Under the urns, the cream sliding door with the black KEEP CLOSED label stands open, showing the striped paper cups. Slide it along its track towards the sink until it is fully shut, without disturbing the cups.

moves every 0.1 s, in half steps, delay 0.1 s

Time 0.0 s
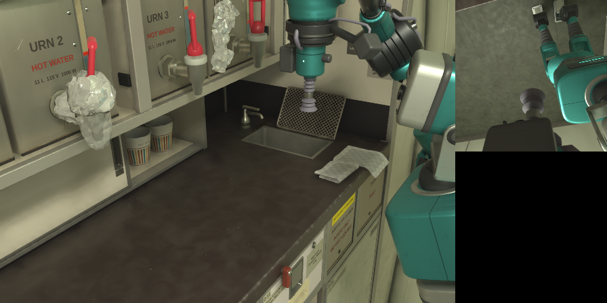C526 R528566411500600500559500581040e570555459

hold
R494508506505496503500
R483522518511490507500
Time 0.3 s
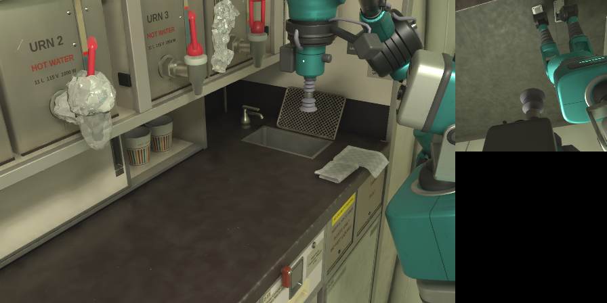C526 R527566411500600500559500581040e570555459

R468538532519482513500
R458552544527476518500
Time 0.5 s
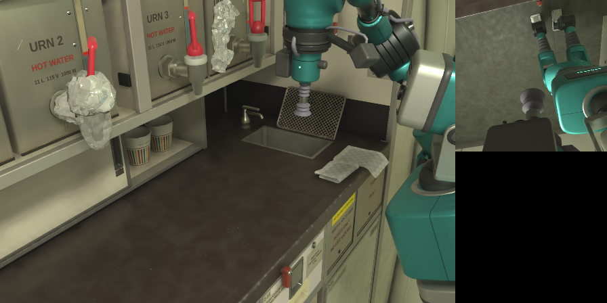C526 R525569414496600506555498584040e569555461

R449560551530472522500
R448560553533470523500
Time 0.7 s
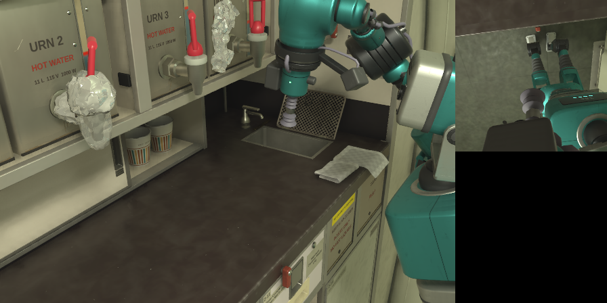C526 R520575419488598516546492588040e567557464

R448560553535472522500
R447560549535472522500e492518534
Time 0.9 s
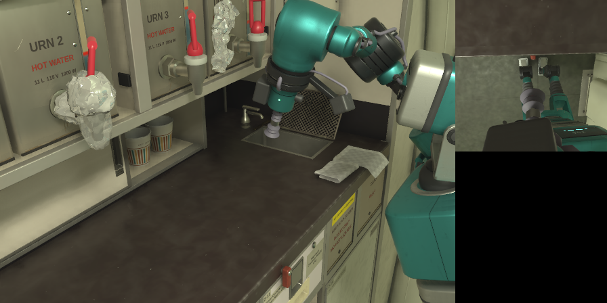C526 R514582425477594526537484591040e566560469

R443558551535472522500
R443556551535474522500
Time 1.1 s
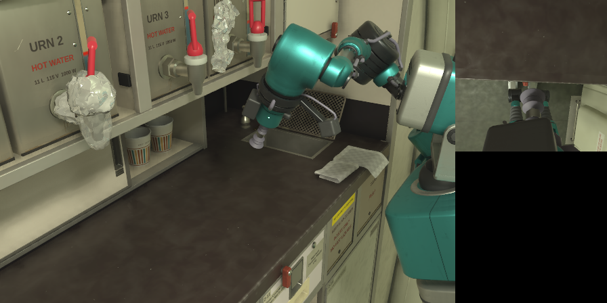C526 R508588431466587535529474592040e565562472

R440554549533474523500
R437550551533474523500
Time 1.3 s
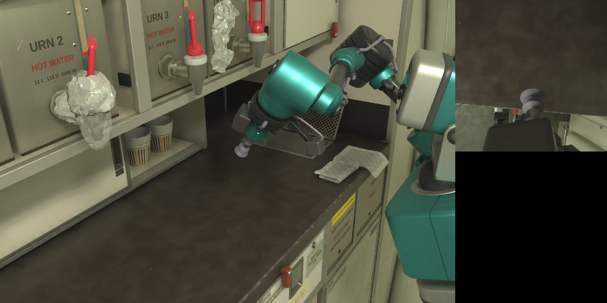C526 R502595436456579542522464591040e563565476

R431548552535474522500e492524526
R428546556533474523500
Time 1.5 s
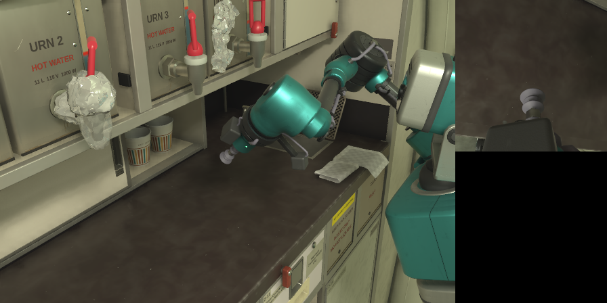C526 R495600442445569547517454587040e562568480

R425542559533476523500
R419538561531476523500
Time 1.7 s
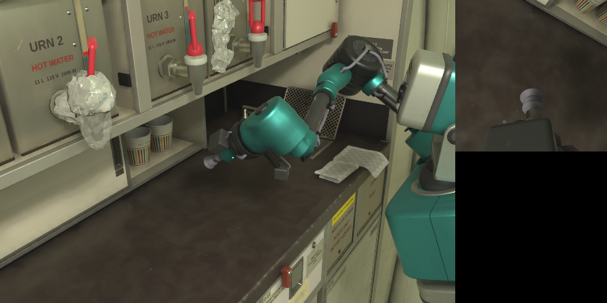C526 R487605448435558549513445582040e561571482

R413530563531478523500e485536520
R410526566531480523500e484538514
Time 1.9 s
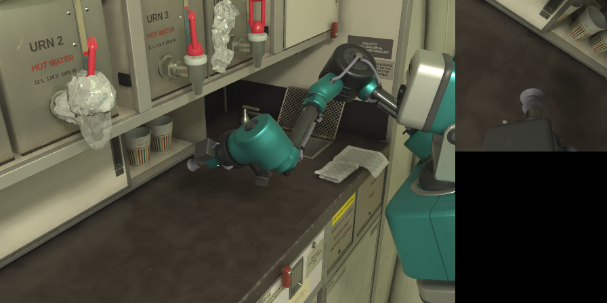C526 R478610455427547549510436576040e559575485

R408520564531482523500e477544508
R405516563531486523500e473550502
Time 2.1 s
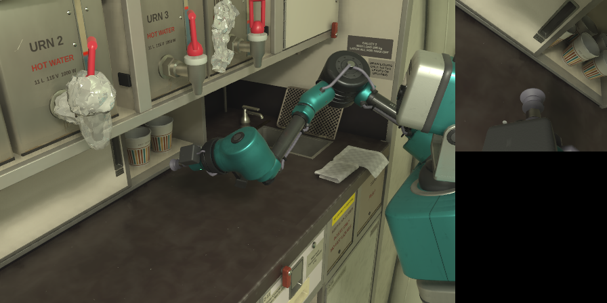C526 R468613462420535549511428569040e558579487

R401512562531488523500e468556494
R397510559530488522500
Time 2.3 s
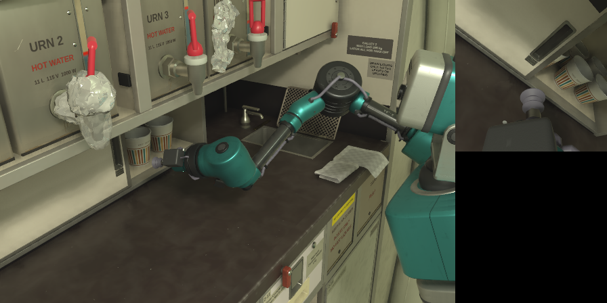C526 R457614469415522548513421560040e555584487

R404506555527490516500e462590487
R415504549523494513500e467600482
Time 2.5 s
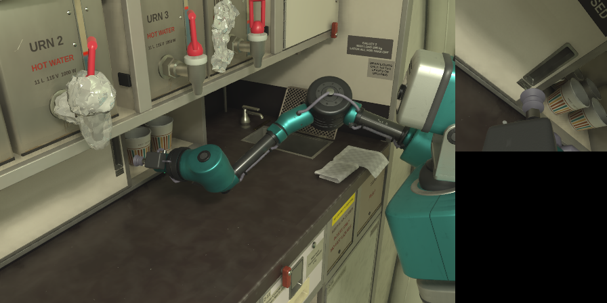C526 R446616475412511546516416551040e551592486

R434504541518498509500e471584470
R453500528513498506500e479562467
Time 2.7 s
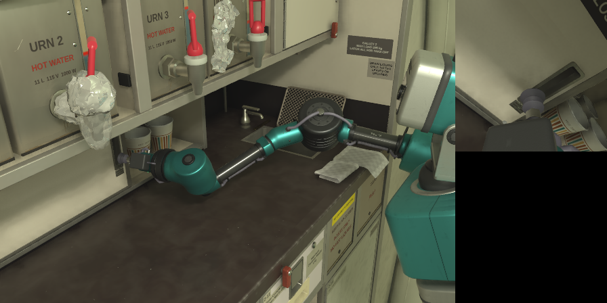C526 R438617480411504545518412544040e547603484

R472496518e487540475
R489498510
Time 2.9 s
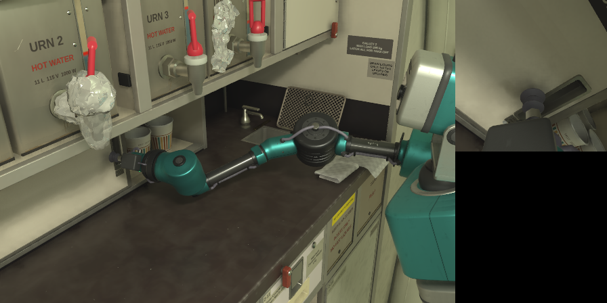C526 R433617483410501544519411541040e544610480

R497498503501500502500
hold
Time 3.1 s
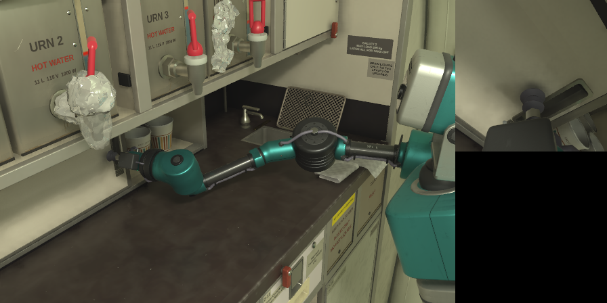C526 R432617483410500544520411541040e544612478

R500498500500500500460
R498500501
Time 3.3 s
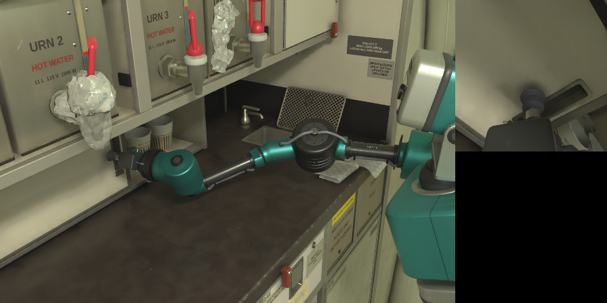C526 R432617483410500544520411540040e543612478

R494500500
R491500499
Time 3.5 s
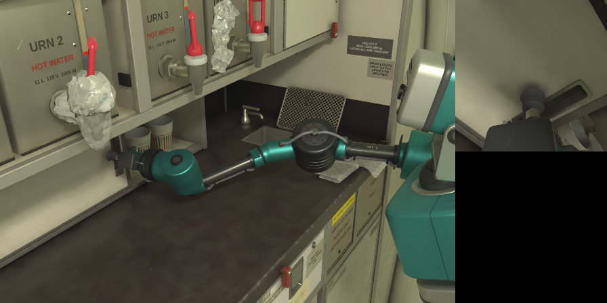C526 R432617483410500544520411540000e543612478

R491500499
R492500501
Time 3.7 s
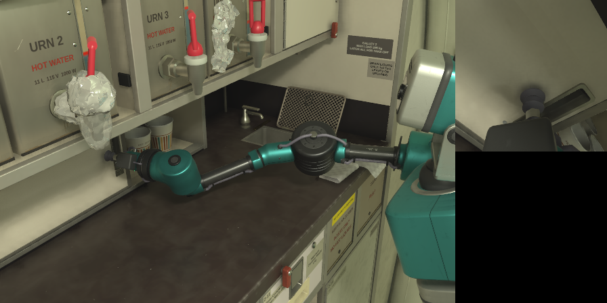C526 R431617483410500544520411540000e543613476

R493498504
R494498506
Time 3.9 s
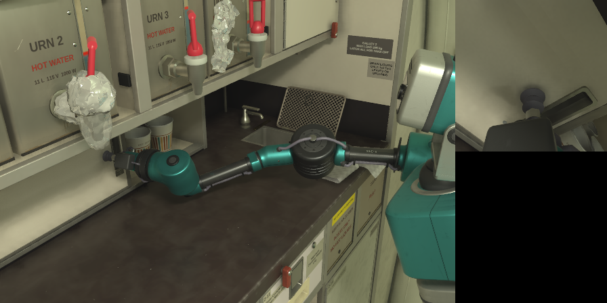C526 R430617483410500544520411540000e542614475

R492498509
R493500511
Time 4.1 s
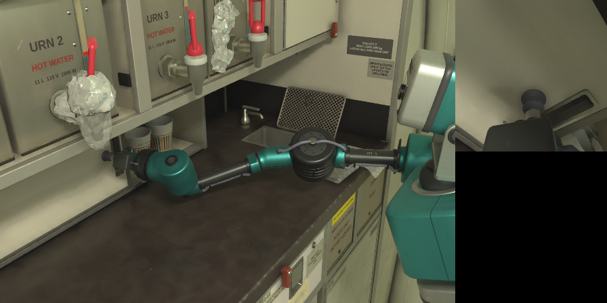C526 R430617483410500544520411540000e542615473

R501500504
hold
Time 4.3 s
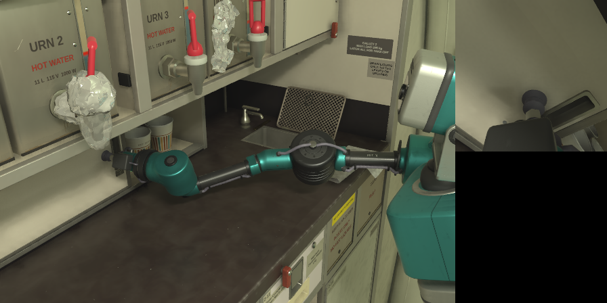C526 R429617483410500544520411540000e541616472

hold
hold
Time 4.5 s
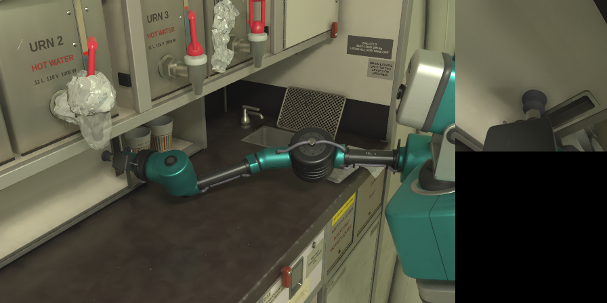C526 R429617483410500544520411540000e542615473

hold
hold
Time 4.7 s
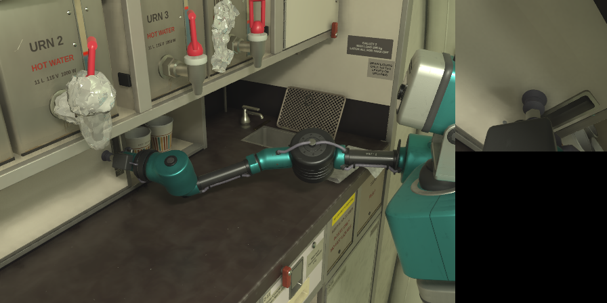C526 R429617483410500544520411540000e542615472

R513500519
R525500536
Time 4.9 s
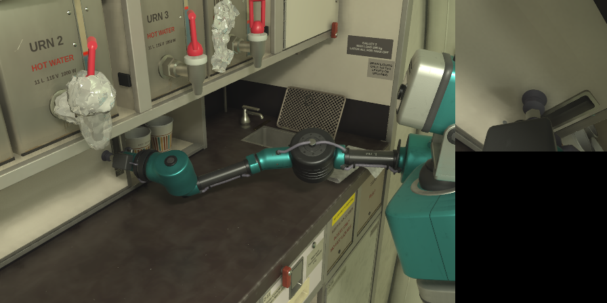C526 R430617483410500544520411540000e542615473

R538500557
R549500570
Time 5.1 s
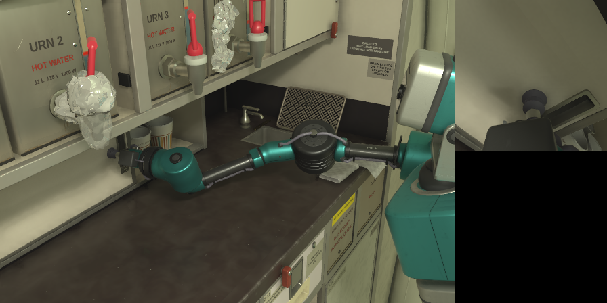C526 R433617488410500544520411540000e544613479

R557500584e554472594
R565498594e562474591
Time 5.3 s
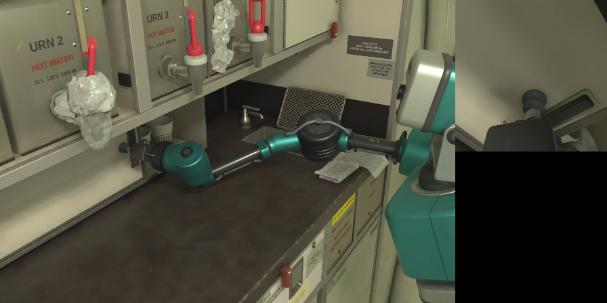C526 R438617495410500545520411540000e548611488

R569498599e564482586
R569498599e570488578
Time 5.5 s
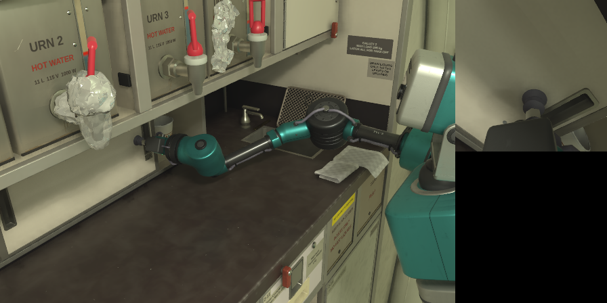C526 R446617505410500544520411540000e554608497

R569498599e571494569
R566498598e571498561
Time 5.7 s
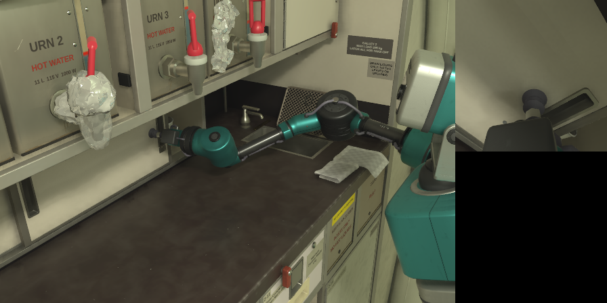C526 R453617515410500544520411540000e562607506

R561498587e563498549
R552498575
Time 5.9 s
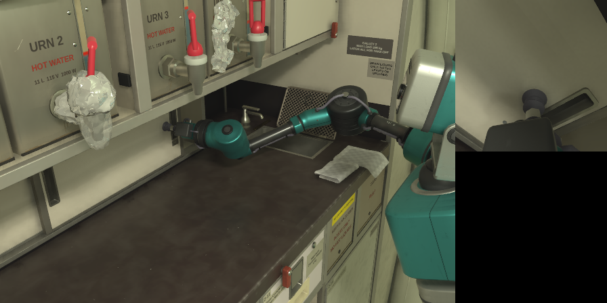C526 R460617525410500544520411540000e569606512

R541498560
R531498549
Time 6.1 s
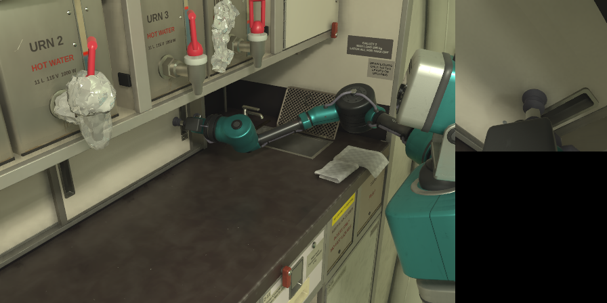C526 R465617531410500544520411540000e575607516

R522498535
R518498528
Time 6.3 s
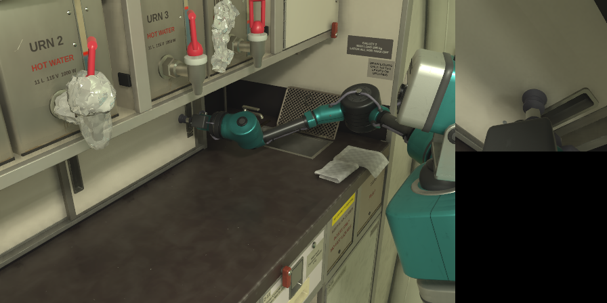C526 R467617535410500544520411540000e578607518

R513498521
R511498520
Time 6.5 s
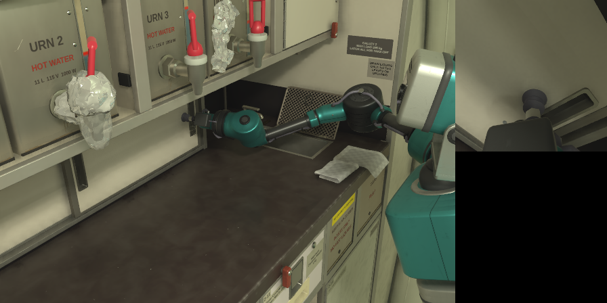C526 R469617537410500544520411540000e580608519

R510498518
R510498518
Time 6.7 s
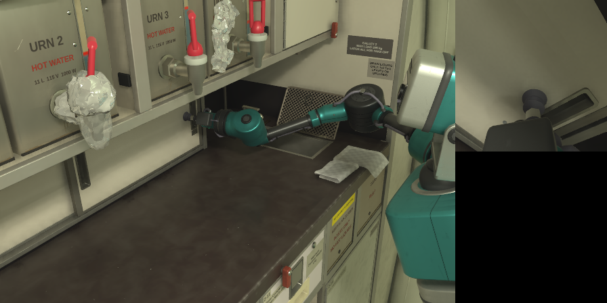C526 R470617538410500544520411540000e581608520

hold
hold
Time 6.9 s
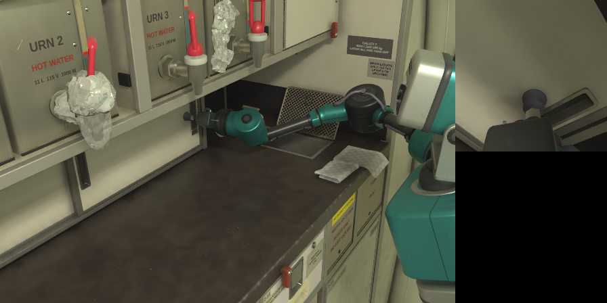C526 R470617538410500544519411540000e582608520

hold
hold
R508498512498502501530
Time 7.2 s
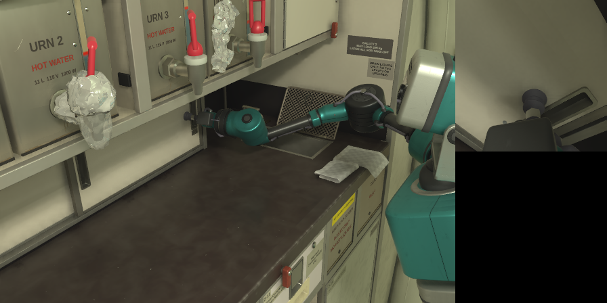C526 R470617539410500544519411540000e582608520

R510498505
R520498496e519488506
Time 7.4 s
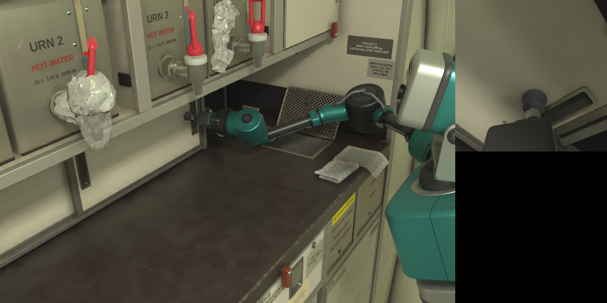C526 R470617539410500545520411540000e582608520

R535498478e529484511
R549498452e543482515
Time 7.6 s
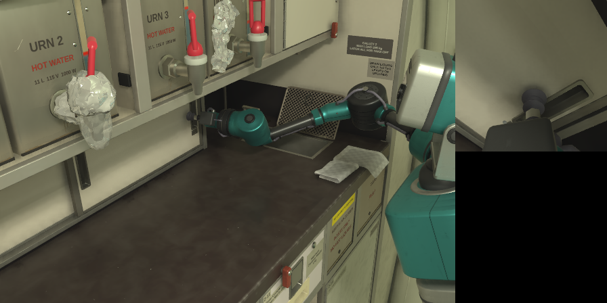C526 R473617538411500545520411541040e583607521

R561500437e552480517
R564500439e547484514
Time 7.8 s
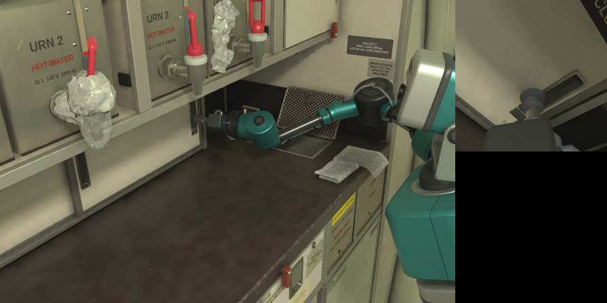C526 R479616532411500545520411541040e587605522

R556500446e535490510
R540500461e525494506
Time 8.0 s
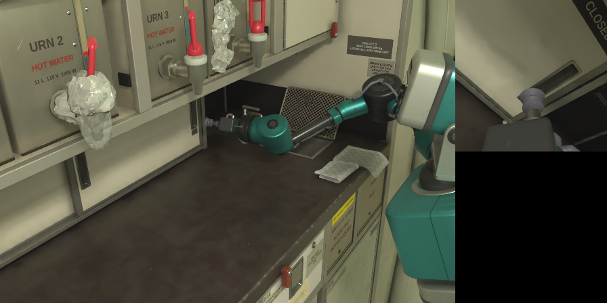C526 R486617525411501545520411541040e593603524

R525498475e516494503
R513502487
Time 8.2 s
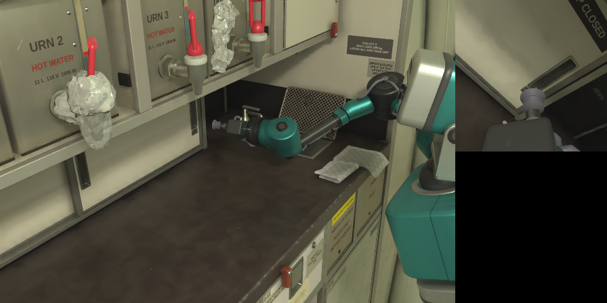C526 R489616521411500545520411541040e596603525

hold
hold
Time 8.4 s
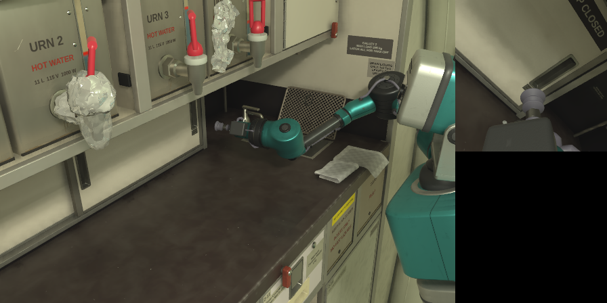C526 R491617520411500545520411541040e596602525

hold
hold
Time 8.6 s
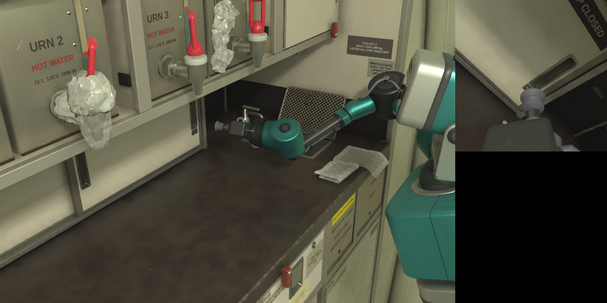C526 R490617520411500545520411541040e597602525

hold
hold
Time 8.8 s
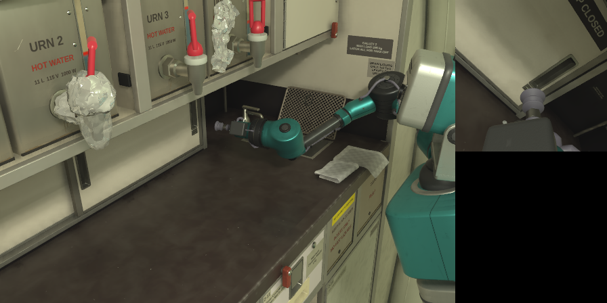C526 R490617520411500545520411541040e597602525

hold
hold
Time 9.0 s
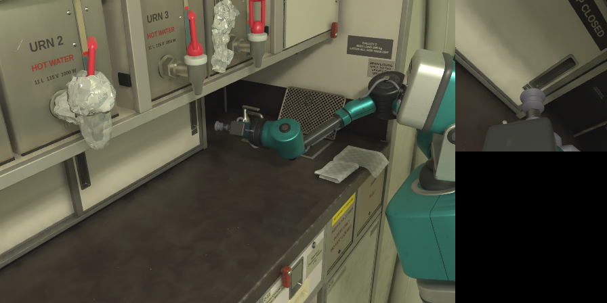C526 R490617520411500545520411541040e597602525

hold
hold
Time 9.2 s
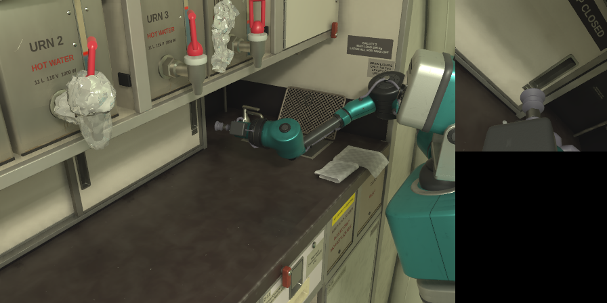C526 R490617520411500545520411541040e597602525

done
